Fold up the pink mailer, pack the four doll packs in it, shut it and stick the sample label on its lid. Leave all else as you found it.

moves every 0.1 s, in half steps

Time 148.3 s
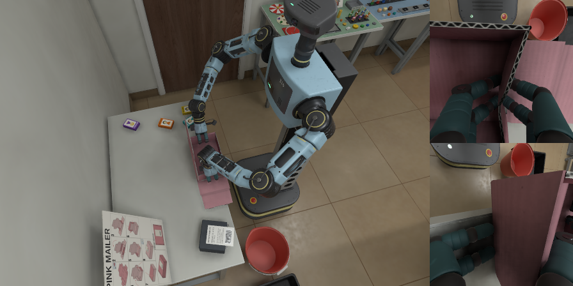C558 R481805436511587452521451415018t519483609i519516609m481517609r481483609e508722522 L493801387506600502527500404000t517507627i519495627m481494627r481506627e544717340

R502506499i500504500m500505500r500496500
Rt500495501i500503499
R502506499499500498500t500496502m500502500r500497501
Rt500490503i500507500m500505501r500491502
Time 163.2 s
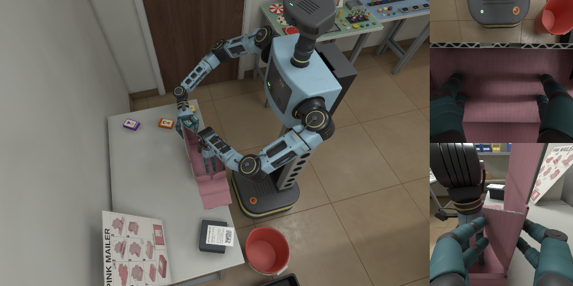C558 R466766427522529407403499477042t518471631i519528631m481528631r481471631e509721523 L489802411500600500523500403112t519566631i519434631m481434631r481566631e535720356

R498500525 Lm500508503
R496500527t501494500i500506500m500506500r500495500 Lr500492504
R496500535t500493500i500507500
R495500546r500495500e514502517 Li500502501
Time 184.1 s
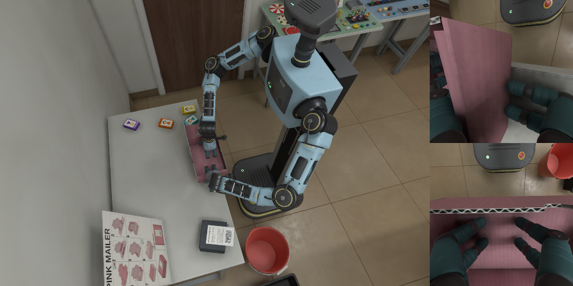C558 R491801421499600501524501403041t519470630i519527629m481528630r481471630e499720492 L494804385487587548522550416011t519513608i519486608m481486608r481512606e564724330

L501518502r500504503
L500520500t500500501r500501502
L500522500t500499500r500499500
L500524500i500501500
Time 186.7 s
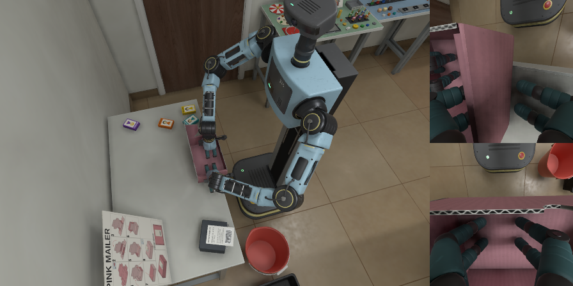C558 R491801421499600501524501403042t518470630i519528629m481529630r481470630e499720492 L494801385487587548521550416035t518526610i519475610m481475610r481526610e564723330

L498440501t500500499r500500499
L500434503t500499499r500499499
L500434497496500498500
L504438486489500496500
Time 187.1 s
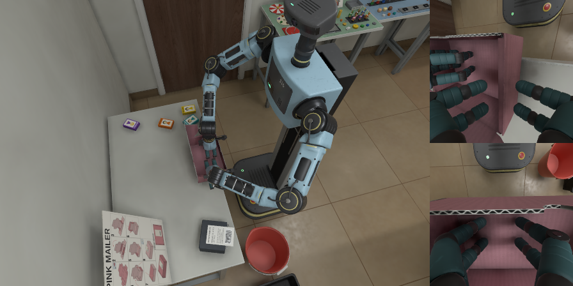C558 R491801421499600501524501403042t518470630i519528629m481529630r481470630e499720492 L494789384487588547522548415034t518525609i519475610m481475610r481525609e565719326

L506444476485500494500e498464479
L506446474481500493500
L505456478482500494500
L502474487
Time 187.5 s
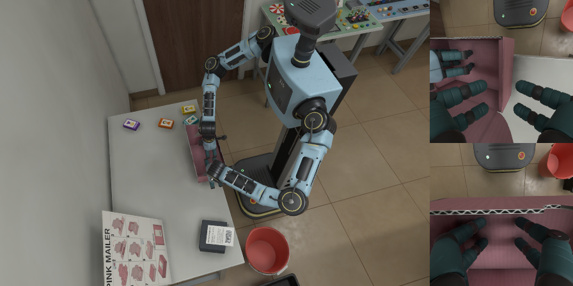C558 R491801421499600501524501403042t518470630i519528629m481529630r481470630e499720492 L495780380490593537523538410034t518525609i519475610m481475610r481525609e565713322

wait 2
L500500503
hold
Lt500501503i500499503m500499503r500502503
Lt500510512i500490512m500490512r500510512
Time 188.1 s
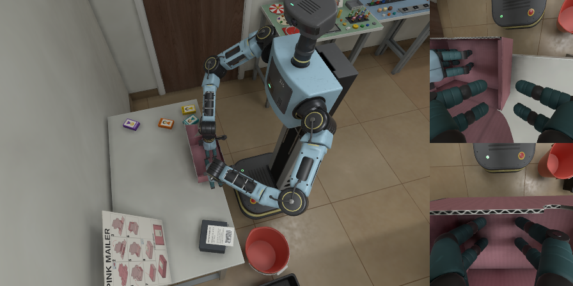C558 R491801421499600501524501403042t518470630i519528629m481529630r481470630e499720492 L496780379490593536523537410035t518525610i519474610m481474610r481525610e565712322

Lt500524520i500475520m500475520r500525521
Lt500532518i500466518m500466518r500535519
Lt500530510i500470511m500470511r500530511
Lt500518502i500483504m500483504r500517503
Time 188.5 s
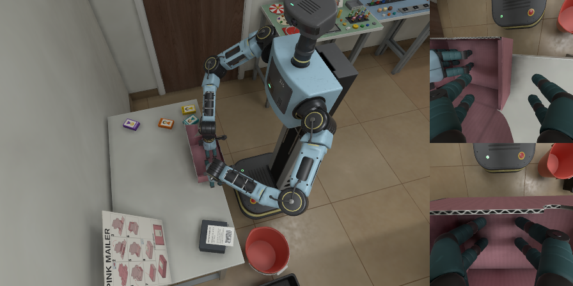C558 R491801421499600501524501403042t518470630i519528629m481529630r481470630e499720492 L496780379490593536523537410089t519553631i519448630m481448630r481552630e565712322

Li500491500m500491500r500509500
hold
hold
R501504504 L502494490508488494500t500488500i500511500m500511500r500488500
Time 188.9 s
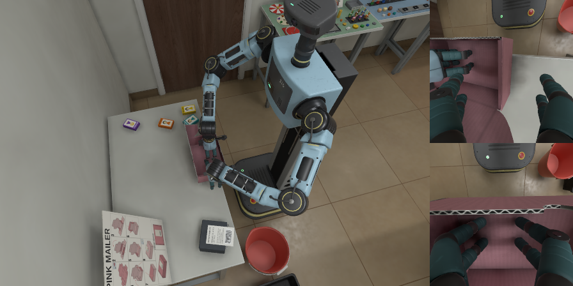C558 R491801421499600501524501403042t518470630i519528629m481529630r481470630e499720492 L496780379490593536524537410112t519565631i519435631m481435631r481566631e565712322

R501488504t500495501r500495501 L505486478515478487500r500488500
R500486500t500490502i500512503m500511503r500490502 L507480468519470482500t500489500i500511500m500511500r500489500
R502486493t500481501i500520502m500520502r500480501 L511478467520468480500t500489499i500510499m500510499r500490499
R504492492t500476500i500525500m500525500r500475500 L514478467520468480500t500489500i500510500m500510500r500490500
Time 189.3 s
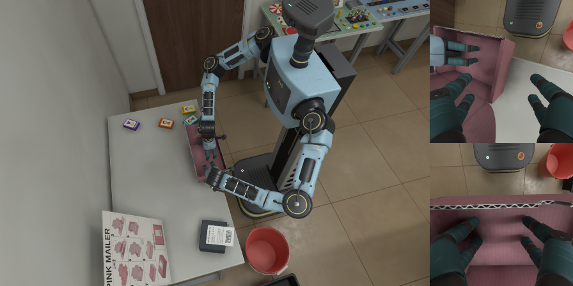C558 R490799421500600501524501403064t518459632i519540632m481540632r481461632e499719493 L496777374493589544541543420087t519551631i519448632m481448632r481553632e569710320

R502496490t500481499i500521499m500521499r500479499 L514480467521468482500t500488500i500511500m500511500r500490500
R501500492 L511482467521468482500t500495500i500511500m500511500r500489500
R499500490 L510482468521468482500t500495500i500509500m500509500r500491500
R501500489 L508482467520468480500t500496500i500504500m500504500r500496500
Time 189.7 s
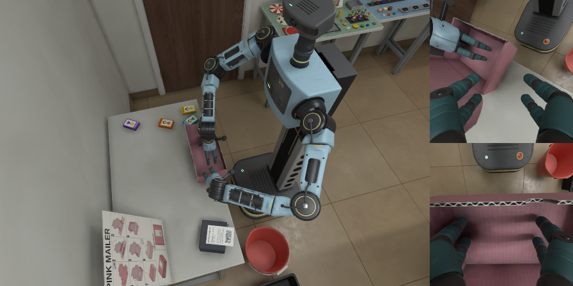C558 R490799418500600501524501403103t518440631i519560631m481560631r481440631e499719491 L498773368493583555564547439063t519540631i519461631m481461631r481540632e574708317

R501500489t500499500 L507480468520468480500t500499500i500500499m500500499r500500499
R502500490 L501480467520468480500t500492500i500511499m500511499r500489499
R501498492500498500500 L494482468520468480500t500498500i500502500m500502500r500498500
R501498492 L487484472520468480500t500492499i500511499m500511499r500489499
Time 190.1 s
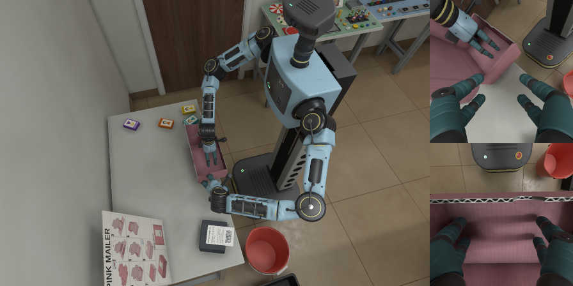C558 R490799416500600501524501403105t518440631i519560631m481560631r481440631e499719488 L498769361491576564580544459053t519535631i519466631m481466631r481535631e577707316

R499498490 L479488476521468482500t500502500i500497500m500497500r500503500
R501500489 L472490479520468483500
R501500489 L469494482519468482500
R501500492 L466496487519468482500
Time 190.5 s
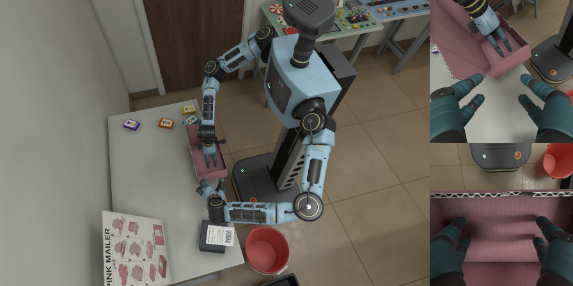C558 R490799414500600501525501403105t518440631i519560631m481560631r481440631e500719486 L493767357486569571591537482056t519536631i519464631m481464631r481536631e575708317

R501498492 L464496491520468480500
R501498492 L465498493520468483500
R501498492 L465498493520466483500
R502500490 L465500493520466483500e481508508
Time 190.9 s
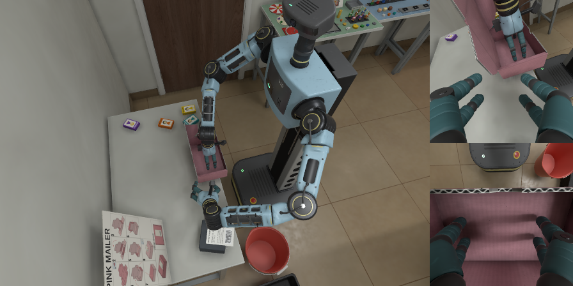C558 R490799412500600501525501403105t518440631i519560631m481560631r481440631e500719484 L486767356478561576596527506057t519537631i519463631m481463631r481537631e572711319

R502500490 L465498493520468480500
R502508493 L465498493520468480500
R500518500 L464496494519468482500
R500526503 L464498494519466482500
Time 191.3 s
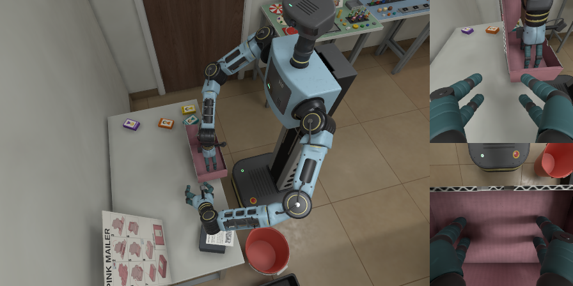C558 R490801410500600501525501403105t518440631i519560631m481560631r481440631e501720482 L479767354470555578595513528057t519537631i519463631m481463631r481537631e568712321

R501524502 L461498494520468483500
R503518503 L451498489517472486500
L442498487512480490500
L453498490505488493500
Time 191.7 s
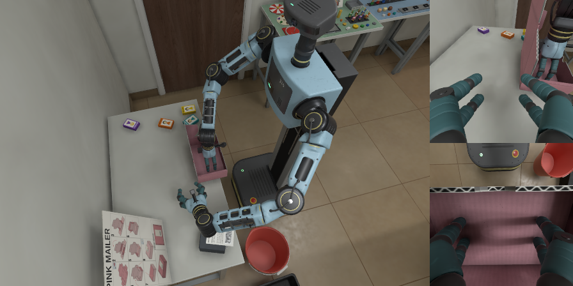C558 R490801410500600500524500403105t518439631i519560631m481560631r481439631e501721482 L470766352462550578590501543057t519537631i519463631m481463631r481537631e562714324

R501518504t500501500
hold
hold
Rt500502501 L498500501500500500500
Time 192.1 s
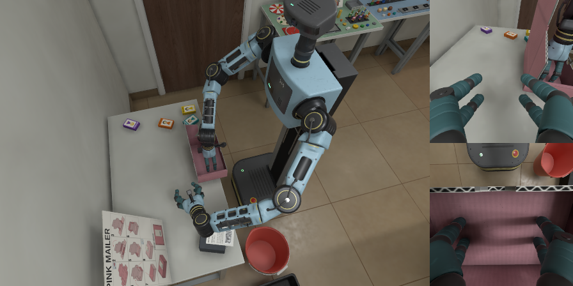C558 R490801410500600500525500403105t518439631i519560631m481560631r481439631e501721482 L468766352462550577590500544057t519537631i519463631m481463631r481537631e560715326

Rr500501501
L495500512
L490500532
L486500549
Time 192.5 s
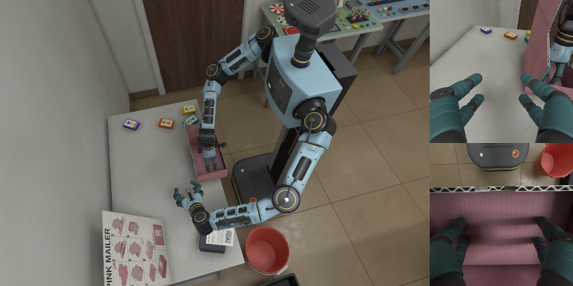C558 R490801410500600500525500403105t518439631i519560631m481560631r481439631e501721482 L467766354462550577590500544057t519537631i519463631m481463631r481537631e559715326

Rt501502501 L484500555
Rm500499500 L499500548501502502500
R501518504500500500500r500502500 L526500533505506503500
Rt500503500 L549500521508510504500e534502484
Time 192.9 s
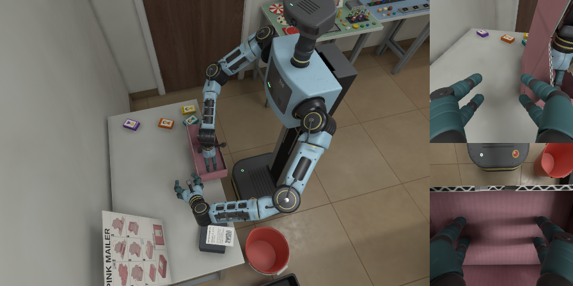C558 R490801410500600500525500403105t519439631i519560631m481560631r481439631e501721481 L468766363463549579591500542057t519537631i519463631m481463631r481537631e560716326

L558502519511514504500e534502484
L554502527515518506500e525506492
Rt500503501 L545504538518520506500t500501500e512516505
Rr500502501 L531504549521520506500
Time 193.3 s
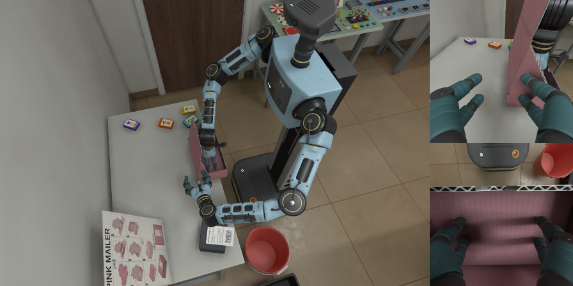C558 R490801410500600500525500403105t519439630i519561631m481560631r481439630e501721482 L478766368470540587595500533056t519536631i519463631m481463631r481536631e566717325

L515504561521518506500
Ri500500501 L499502567518514506500t500502500
Rt500504502 L487502568511508504500t500503500r500502500
Ri500500501 L483502567507504502500t500491500i500512500m500512500r500488500
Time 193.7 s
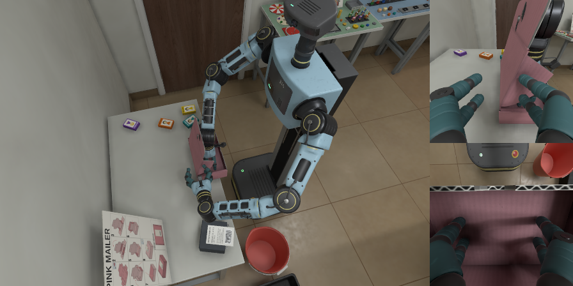C558 R490801410500600499525499403105t519438631i519560631m481560631r481439631e501721482 L478767377477530593597500525055t518534631i519464631m481464631r481537631e563722329

R503518503r500503502 L484500558t500489501r500488500
L488500539i500512500m500512500r500488500
Rr500503501 L491502526t500504500i500512500m500512500r500488500
Rt500504501r500503501 L493502519i500512500m500512500r500488500
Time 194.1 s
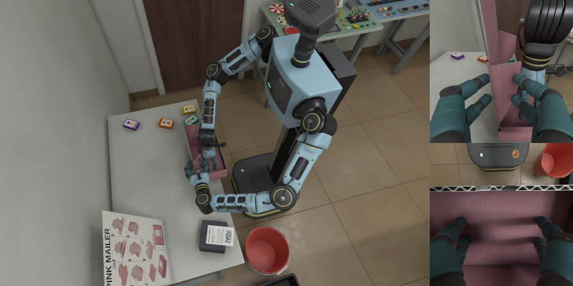C558 R490801410500600500525500403105t519439631i519560631m481560631r481439631e501721481 L476767385477529593597500524033t518527631i519478631m481478631r481522631e561724332

Rm500500501 Lt501500500i500506500m500506500r500494500
Lt500489499i500505498m500505498r500495498
L500500503
Lt500490498i500505497m500504497r500494497
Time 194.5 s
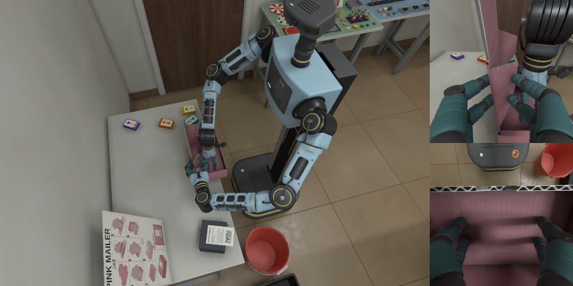C558 R490801410500600500525500403105t519440631i519561631m481560632r481440631e501721482 L476767386476529593597500525023t518521631i519483630m481484630r481517630e560724332

Ri500500499 Lt500492498i500508497m500507497r500493497
Rt500504501 Li500509497m500508498r500493498
Lt500494499i500510497m500509498r500493498
Rm500499499 Lt500493499i500510497m500509497r500492498
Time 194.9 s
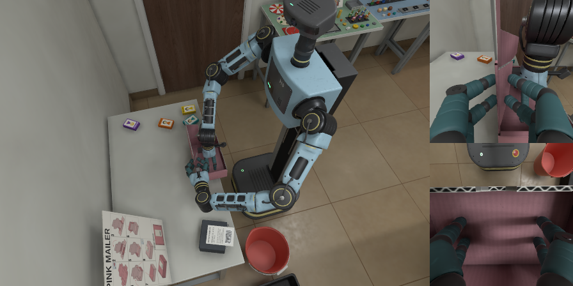C558 R490801410499600500525500403105t519440631i519561631m481561631r481440631e501721482 L476767386476529593597500525013t518516630i519487629m481488629r481512628e560724332

Lt500493498i500510496m500510496r500491497
Ri500499501m500499500 Lt500492498i500510497m500511496r500490497
Rr500503500 Lt500493498i500510496m500512495r500489496
Lt500493498i500510496m500513495r500488495
Lt500493497i500511495m500514494r500487494
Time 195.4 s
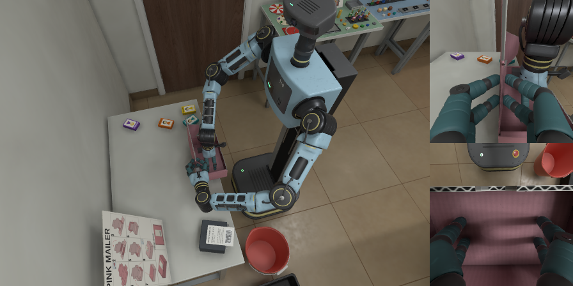C558 R490801410500600500525500403105t519440631i519561631m481561631r481440631e501721481 L476767386476529593597500525003t518511629i519492628m481491629r481508628e560724332

Lt500492497i500512494m500515493r500486493
Ri500499501 Lt500491496i500513494m500516492r500485492
Lt500496498i500507497m500508496r500492496
L500500497t500501500i500499500m500499500r500501500
Rr500502501 Lt500502500i500498500m500498500r500502500
Lt500504500i500496500m500496500r500504500
Ri500498501m500498501 Lt500511501i500488501m500488501r500512501
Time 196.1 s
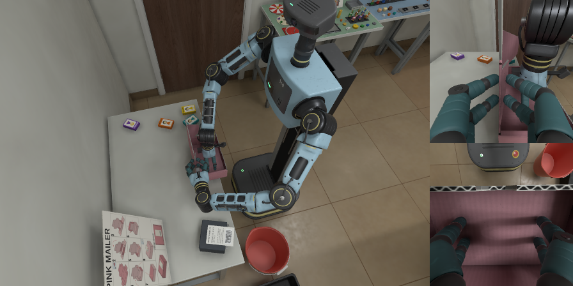C558 R490801410500600500525500403105t519440631i519561631m481561631r481440631e501721481 L476767386476529593597500525008t518513629i519490629m481489629r481511629e560724332

Lt500516501i500482501m500482501r500518501
Lt500517501i500481501r500516502
Rt499505502r500503502 Lt500513500i500490501m500491501r500509501
Lt500508500i500497501m500497501r500503501
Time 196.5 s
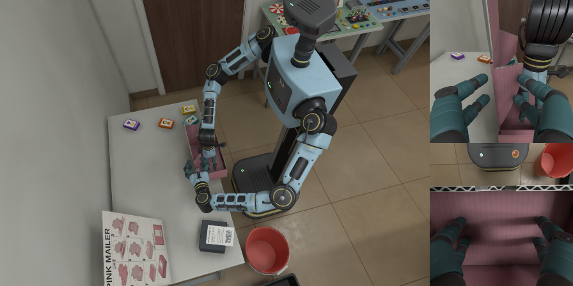C558 R490801410500600500525500403105t519439631i519560631m481560631r481440631e501721482 L476767386476529593597500525042t518531631i519472630m481473630r481527630e560724332

hold
Rr500503501 Lt500501501
Lt500499501
Lt500497501
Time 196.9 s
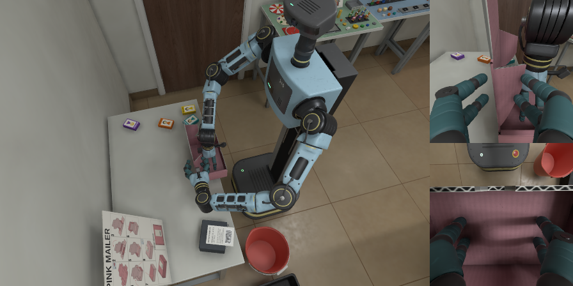C558 R490801410500600500525500403105t518439631i519560631m481560631r481440631e501721481 L476767386476529593597500525048t518536631i519471631m481472631r481528631e560724332

Lt500496500
Lt500495500
Rt500506501 Lt500495500
Lt500495500
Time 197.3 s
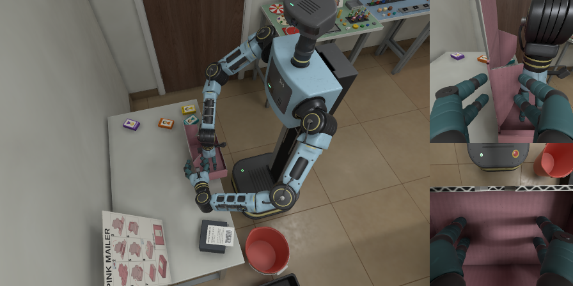C558 R490801410500600500525500403105t518439631i519560631m481560631r481440631e501721481 L476767386476529593597500525044t518532631i519472631m481472631r481528631e560724332

Lt500495500
hold
L499500498
Rt500505501r500503500 L500500497
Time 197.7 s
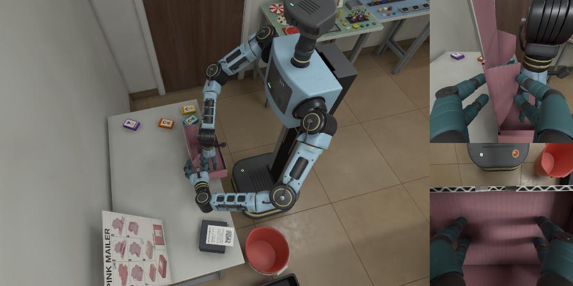C558 R490801410499600500525500403104t518440631i519560631m481560631r481440631e501721481 L476767386476529593597500525041t518529632i519472631m481472631r481528631e560724332

Lt500498499
L502500493
L506500485
L509500479
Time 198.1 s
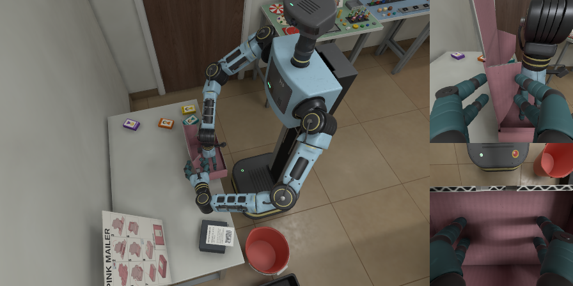C558 R490801410500600500525500403105t518440631i519561631m481561631r481440631e501721482 L476767384476529593597500525040t518527631i519472631m481472631r481528631e561724332

L509500477t501500500
L511500470t500508500i500494500m500494500r500506500e508490488
L515500459t500509500
Rr500502502 L518500450t500508500
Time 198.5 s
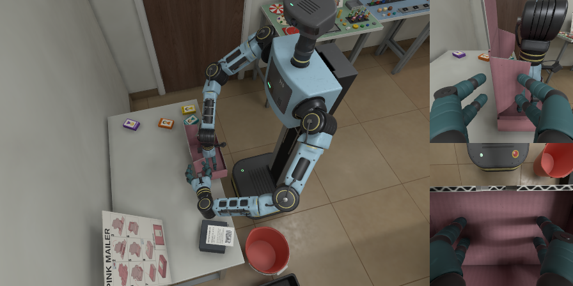C558 R490801410500600500525500403105t518440631i519561631m481561631r481440631e501721482 L479767379476529593597500525049t519533631i519468631m481468631r481531631e563722329

Rt500505502 L520502449t500502500
L516500457t500499500
Rt500504502 L509500477
hold
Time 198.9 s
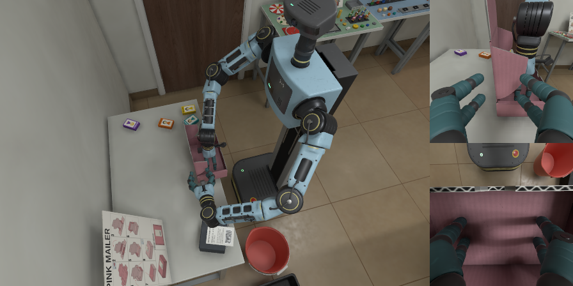C558 R490801410499600500525500403104t518440631i519560631m481560631r481439632e501721482 L482767371476529593597500525053t519535631i519466631m481466631r481534631e565721328

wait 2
Rr500503500
hold
Ri500499500 L497500500
Rt501504501 L497502500
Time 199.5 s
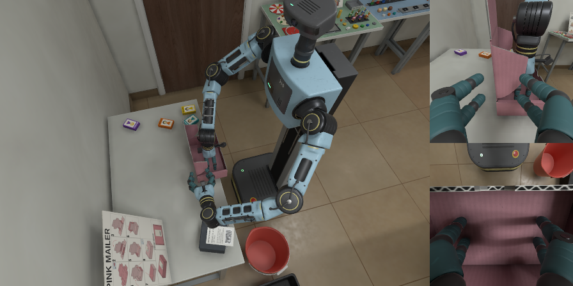C558 R490801410500600500525500403104t518440631i519560631m481560631r481440631e501721481 L482767371476529593597500525052t519534631i519466631m481466631r481534631e565721328

Rm500499500
hold
hold
R503506503 L509498495490508506500t500508500i500491500m500491500r500509500
R500496503500500503500 L517498489482516513500
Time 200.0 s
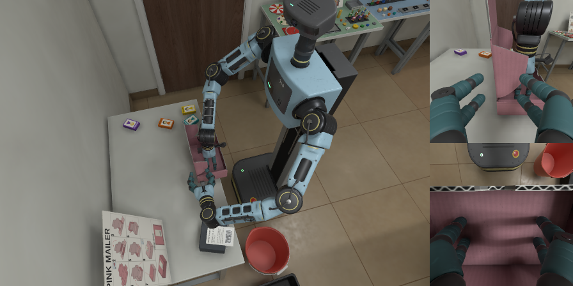C558 R490801410500600500525500403104t519440631i519560631m481560631r481440631e501721481 L482767370477530593597501524055t519536631i519465631m481465631r481535631e564721328

R489492499496500511500t500504501m500499501 L520496486475522516500t500507500
R476490494494500521500i500499501 L518496490471526519500
R468490493492500528500m500501500r500499500 L518496493470528520500
R465490493492500531500t500498500i500501500r500498500 L516496494470528520500
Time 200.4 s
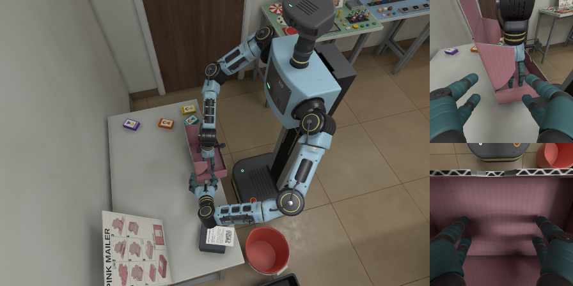C558 R486800409489599498525501403100t519444632i519559631m481559632r481442631e500720482 L485767368487543589599515507069t519542631i519457631m481457631r481542631e565718325

R462492493490500532500t500497499e493488501 L518496493470528520500
R464492491490500529500t500497499 L516494491470526520500
R468494493494500521500t500498499 L516494491471526519500
R473496496 L515494493471526519500
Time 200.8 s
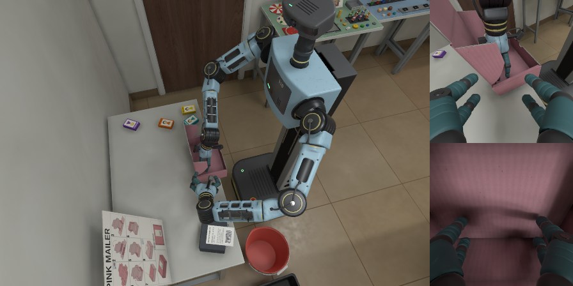C558 R479798407472596493525500403104t519441631i519560631m481560631r481440631e499718483 L488766365495558581595527487069t519543631i519457631m481457631r481542631e565714323

R473500499 L516494494471528519500
R467500502500498500500 L516494494470528520500e500476487
R464500504 L516494494470528520500
R464498504500496500500 L516494494470526520500
